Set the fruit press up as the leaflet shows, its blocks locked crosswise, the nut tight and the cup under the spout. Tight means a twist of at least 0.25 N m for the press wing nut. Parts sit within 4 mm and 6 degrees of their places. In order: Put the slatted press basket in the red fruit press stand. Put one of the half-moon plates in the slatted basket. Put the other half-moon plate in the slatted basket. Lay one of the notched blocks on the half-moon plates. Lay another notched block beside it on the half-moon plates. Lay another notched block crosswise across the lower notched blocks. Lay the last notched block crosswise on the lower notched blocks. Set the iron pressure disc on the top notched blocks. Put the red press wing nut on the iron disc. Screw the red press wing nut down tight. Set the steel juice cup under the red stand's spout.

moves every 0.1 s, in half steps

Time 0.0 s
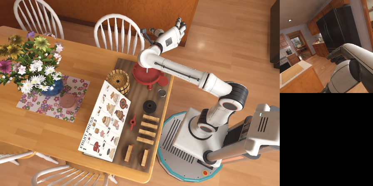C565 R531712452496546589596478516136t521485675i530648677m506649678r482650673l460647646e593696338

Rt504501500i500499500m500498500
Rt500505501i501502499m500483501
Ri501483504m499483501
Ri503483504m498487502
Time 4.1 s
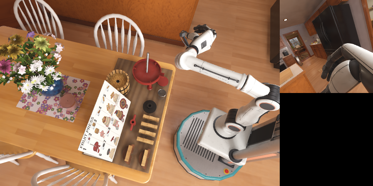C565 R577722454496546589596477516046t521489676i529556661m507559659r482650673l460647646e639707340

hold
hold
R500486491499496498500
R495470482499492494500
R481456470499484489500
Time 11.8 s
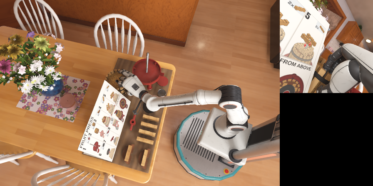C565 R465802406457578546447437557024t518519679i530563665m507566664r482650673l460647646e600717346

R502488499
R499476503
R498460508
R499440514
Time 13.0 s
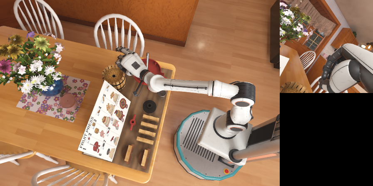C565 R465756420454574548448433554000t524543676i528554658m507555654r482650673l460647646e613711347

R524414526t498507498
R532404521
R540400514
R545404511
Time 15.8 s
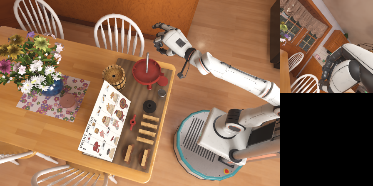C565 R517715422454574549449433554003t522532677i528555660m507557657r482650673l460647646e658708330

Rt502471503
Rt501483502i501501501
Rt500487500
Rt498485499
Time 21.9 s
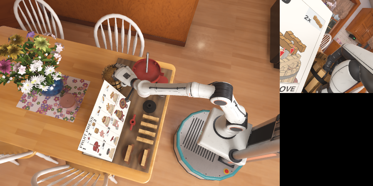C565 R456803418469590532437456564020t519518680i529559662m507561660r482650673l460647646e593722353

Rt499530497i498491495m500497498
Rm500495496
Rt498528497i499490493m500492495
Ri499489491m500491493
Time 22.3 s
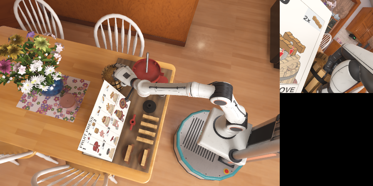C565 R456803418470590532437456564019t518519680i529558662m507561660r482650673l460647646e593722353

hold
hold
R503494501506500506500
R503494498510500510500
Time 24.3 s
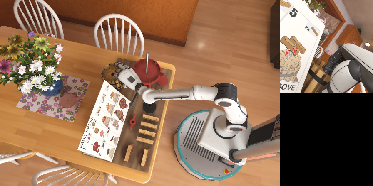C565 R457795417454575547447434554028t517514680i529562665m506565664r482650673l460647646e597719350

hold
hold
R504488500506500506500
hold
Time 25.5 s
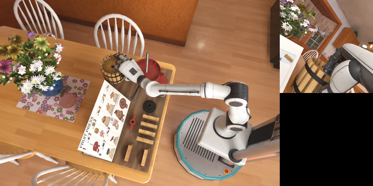C565 R461768418453574548448433553028t516514680i529562665m506565664r482650673l460647646e607714348

R535384506
R538388506503502505500
R544386505503502505500
R549386505502502503500
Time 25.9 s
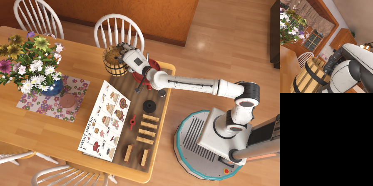C565 R469746419454574548449433554028t516513680i529562665m507565664r482650673l460647646e617710346

R553390505
R557394507505502504500
R564396508505502504500
R569400505502502503500
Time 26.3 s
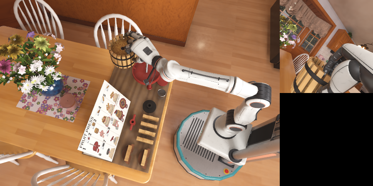C565 R481726421454575549450433555028t516513680i529562665m506565664r482650673l460647646e628708343

R576404506
R583412509502502503500
R592426508
R598442507504504503500
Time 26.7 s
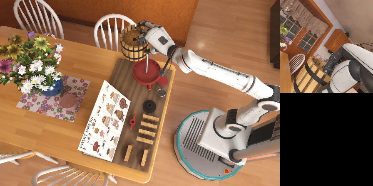C565 R497711423454575548451434557028t516514680i529562665m507565664r482650673l460647646e641706339

R593468507
R579498506
R558518505
R533522502
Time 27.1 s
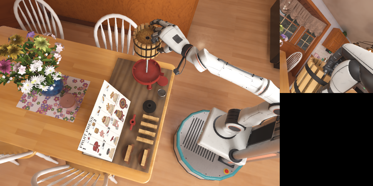C565 R514712425455575549452434557028t516513680i529562665m507564664r482650673l460647646e653707333

R518514499
R508502498
hold
hold
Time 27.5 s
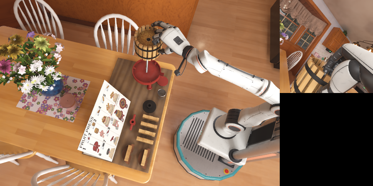C565 R515714425456575549451434557028t516513680i529562665m507564664r482650673l460647646e655708332

hold
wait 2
R506486499
hold
hold
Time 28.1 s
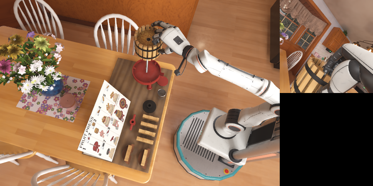C565 R515714425456575549451434558028t516513680i529562665m507564664r482650673l460647646e655708332

hold
R505502497503500505500
R504516495504500507500
R505528497
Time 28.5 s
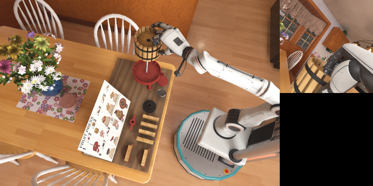C565 R515717424455575548452434558029t516513680i529562665m507564664r482650673l460647646e656708332

R505532497
R506540499
R504550500
R504564500
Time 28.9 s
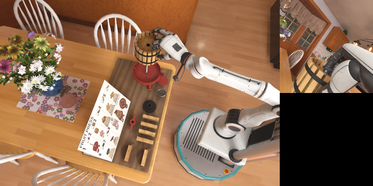C565 R515728424454575549452433558028t516513680i529562665m507564664r482650673l460647646e657708331

R504576500
R504584500
R503586498
R503586498
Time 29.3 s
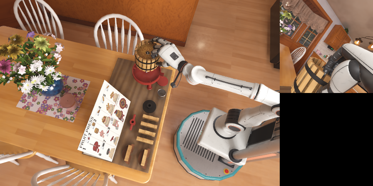C565 R515749425455575548452434557028t516513680i529562665m507564664r482650673l460647646e656708332

R503584498
R503574498
R503562498
R503542498
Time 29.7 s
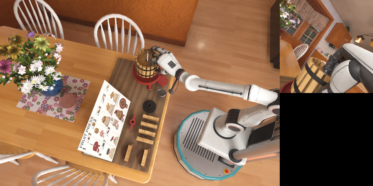C565 R516768424455575548452434558029t516513680i529562665m507564664r482650673l460647646e651707334

R503524498
R505506497
hold
hold
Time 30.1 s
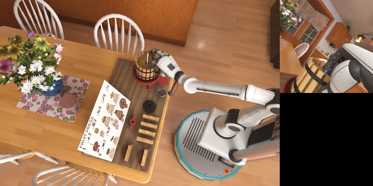C565 R516773424455575548452434558029t516513680i529562665m507564664r482650673l460647646e650707335

R503490498
R503492498
R505498497
R505506497
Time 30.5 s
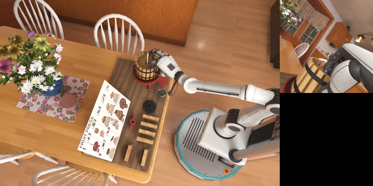C565 R516774424455575548452434558028t516513680i529562665m507564664r482650673l460647646e650707335

R504512495
R503510496
R503508498
R503508498505498504500
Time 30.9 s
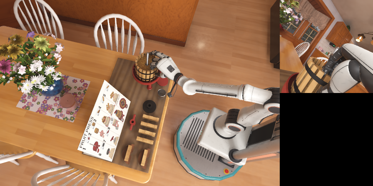C565 R516778424455575548452434558029t516513680i529562665m507564664r482650673l460647646e648707336

R505502497
hold
hold
hold
Rt514488500i500504504m499506506
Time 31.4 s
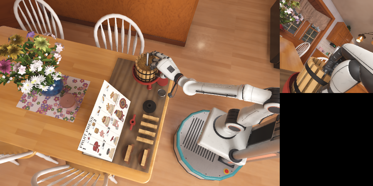C565 R516779424454575548452434557028t516513680i529562665m507565664r482650673l460647646e648707336

Rt513490501m499508507
Rt514492501i500505504m499510507
R500510500497500499500t505490498i500504503m500505504
Rt496488497i500501502m500498500
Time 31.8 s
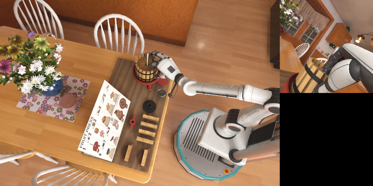C565 R516779424454574548452433557047t530502680i529568670m506574672r482650673l460647646e647707336

Rt492486497m501495499
Rt492489497i501499501m501495498
Rt496493498
Rt498496499
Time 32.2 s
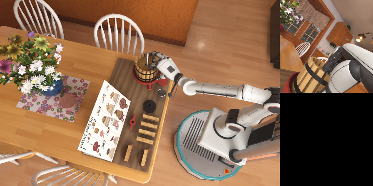C565 R516779424454575548452434558059t522487676i529568672m507569670r482650673l460647646e647707336

Rt499497499
hold
hold
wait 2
R500500500
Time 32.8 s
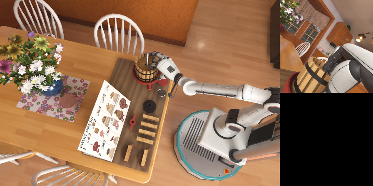C565 R516780424454575548452434558062t521484675i530567672m507569670r482650673l460647646e647707336

R500502500
hold
hold
hold
R501482502
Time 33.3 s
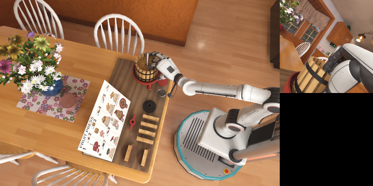C565 R516780424454575548452434558062t521484675i530567672m507569670r482650673l460647646e647707336

R499462503500502500500
R499446503498502501500
R501438497495504503500
R502436483487510510500
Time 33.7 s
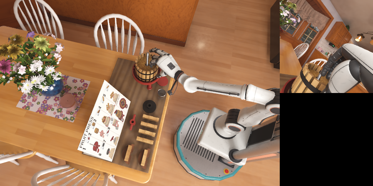C565 R515770424454575547454434560062t521484675i530567672m507568670r482650673l460647646e650707334

R504436466483516514500
R506444453480516513500
R506452444478516514500
R506466449481514511500
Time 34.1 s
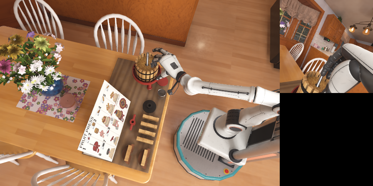C565 R516757415451576542469440574062t521484675i530567672m507568670r482650673l460647646e657708333

R504478461486510508500
R502488478491504505500
hold
hold
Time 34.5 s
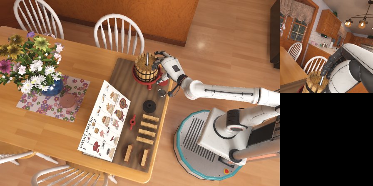C565 R516754409450577539475444579062t521484675i530567672m507568670r482650673l460647646e660708334

R501500502
hold
Ri500501501
Ri500516506m500496494r500495501
Ri498542510m501488475r500467498l501482507
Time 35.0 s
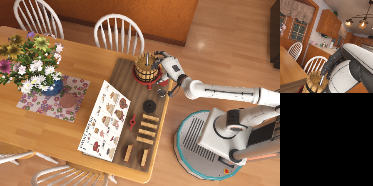C565 R516754409450577539475444579064t521484675i530572674m507567669r482649673l460647646e660708334

Ri496561507m502488453r502419471l506440505
Ri494557499m502498448r503418436l510413472
Ri494538493m501504468r503451428l508433435
Ri496518495r501488454l503472440
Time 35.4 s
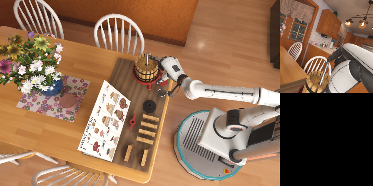C565 R516754409450577539475444579094t521484675i524641679m509559611r485557612l469556618e660708334

Rm500502495r501500484l501498471
Rm500502496r500501496l500503493
Rr500500498l501501496
Rr500500498
R502498495t500509501i499495501
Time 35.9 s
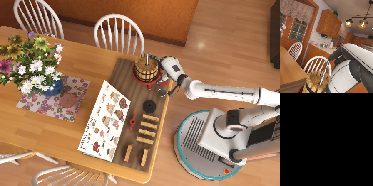C565 R516754409450577539475444579098t521484675i522647677m509562606r486557594l470555586e660708334

R502492478498502501500t500514501i499490501l500500499
R502490458495504503500t500514501i500488501
R501496433491506505500t500505500i500492499
R500506413488508507500t500503500i500498499
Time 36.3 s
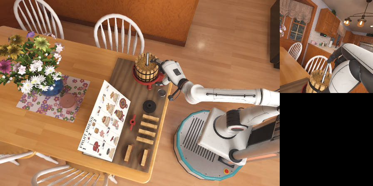C565 R516753400449577538479446582076t521499677i521633678m509562606r486557594l469555585e662709336

R498514398486510508500t500505500i500499500m500500499l501500499
R496522395486510508500t500501500m500501500
R495528393486508508500m499500500
R494532395485508506500m500500501
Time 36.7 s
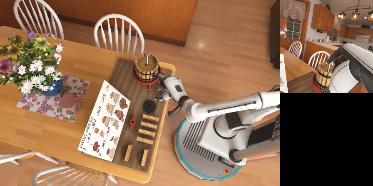C565 R516756380446577536488451587074t521502677i521632678m509562605r486557594l470555584e659708341

R494534395485508506500
R494536395483508507500
R494534395483508507500
R494536395485508506500
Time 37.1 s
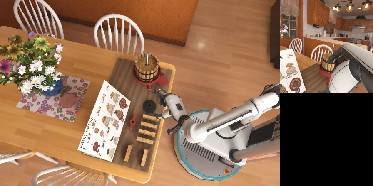C565 R515764354443576532499461592075t521501677i521632678m509562606r486557594l470555584e649707342

R494538395485508506500
R495538397484508509500
R495538397484508509500
R493540396483508507500
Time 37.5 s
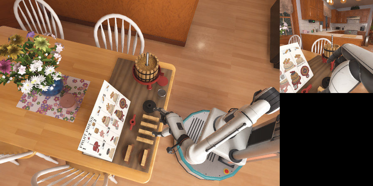C565 R514772331440575529509470595075t521501677i521632678m509562606r486557594l470555584e637707335

R494542398483508507500
R493542401484508509500
R493544401484510509500
R493548401484510509500
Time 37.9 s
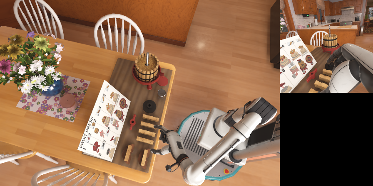C565 R512781309437573526519481596075t521501677i521632678m509562606r486557594l470555584e624710323

R490554405483508510500
R486558414483508510500
R484564431483508510500
R483566452486508508500
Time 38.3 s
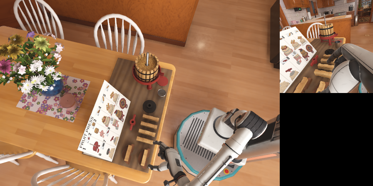C565 R510794290434571524528494596075t521500677i521632678m509562606r486557594l470555584e614716310

R485554477491504505500
R490534494494498501500
R497514502
R499504503497498499500
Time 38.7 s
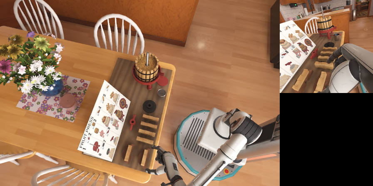C565 R507802287433570522530498595075t521501677i521632678m509562606r486557594l470555584e610719307

hold
hold
R493512504
R486530508
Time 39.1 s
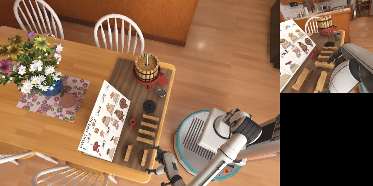C565 R507803287433571521529499596075t521501677i521632678m509562606r486557594l470555584e610719307

R480546509
R478554510
R482550508
R490536506
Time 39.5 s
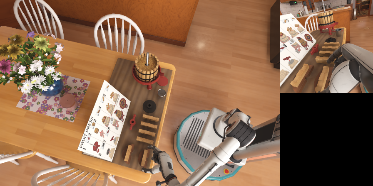C565 R502815289433571522530499595075t521501677i521632678m509562606r486557594l470555584e604723303

R497518502
hold
R501498502
hold
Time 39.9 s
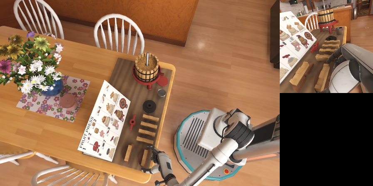C565 R501817289433571522530499596075t521501677i521632678m509562606r486557594l470555584e603724303

R501500502502500499500
hold
Rt500506500i500496500
Rt500511500i500490500
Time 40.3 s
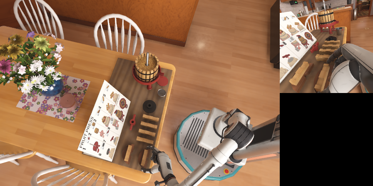C565 R501818289433571522529498596073t521502677i521631678m509562606r486557594l470555584e603724303

Rt500512500i500489500
Rt500512500i500489500
Rt500502500i500498500m500500499
Rt500509500i500492500m500500496r500500497l500501497
Rt500516500i501484500m500499495r500500496l501500496
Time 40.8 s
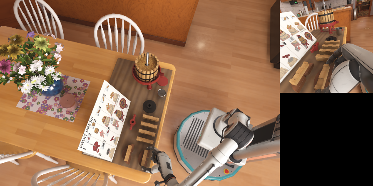C565 R501818289433571522530498596061t521510677i521624678m509562605r486557593l470556584e603724303

Rt501518500i502482500m500500495r500500496l501501496
R501488502t501520499i502480499m500500495r500500496l501501496
R502472503m500500496r500500496
R502452512m500500496r500501496l500501497
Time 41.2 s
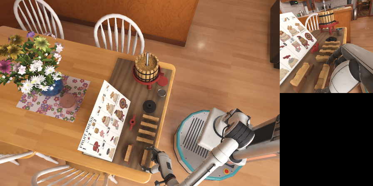C565 R501816289433571522529498596060t521511677i522622678m509562598r486557588l470557579e604723303

R503434530m500500496r500501496l500501497
R502422549m500500496r500501496l500501497
R502418565m500500496r500501496l500501497
R503418576m500501496l500501497
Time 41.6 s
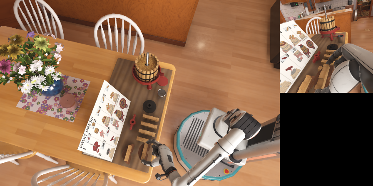C565 R501799299433571521529498596060t521511677i522622678m509562593r486558582l469558575e611716313

R504424580r499502498
R502428581t502520499m500502498r499502498
R501428584
R505430587
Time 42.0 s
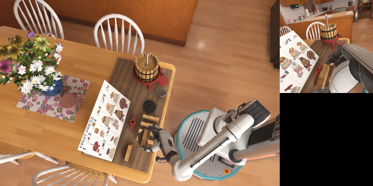C565 R501784316433571521529499596061t521511677i522622678m509564589r486560580l469559573e620710324

R506432588501502502500
R503434588
R501436589
R503438592
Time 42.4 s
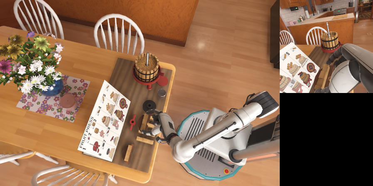C565 R502769335433571521529499596061t521511677i522622678m509564589r486560580l469559572e630707333

R505438591
R505440591
R504440594
R502442595
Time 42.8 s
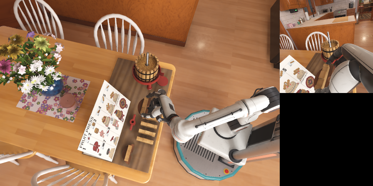C565 R502756355433571521529499596061t521511677i522622678m509564589r486560580l469559572e638706338

R502444595
R503446597
R504444598
R504448598
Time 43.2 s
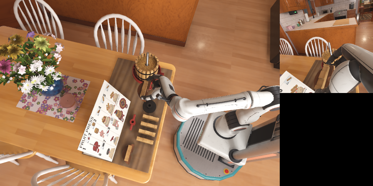C565 R502745376433571521529499596061t521511677i522622678m509564589r486560580l469559572e642706339

R504452598
R505454600
R505456600
R504458601
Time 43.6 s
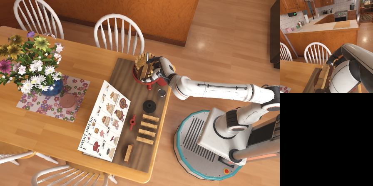C565 R503735398433571520529500596061t521511677i522622678m509564589r486560580l469559572e642706339

R503462604
R502468606
R503476608
R504492601
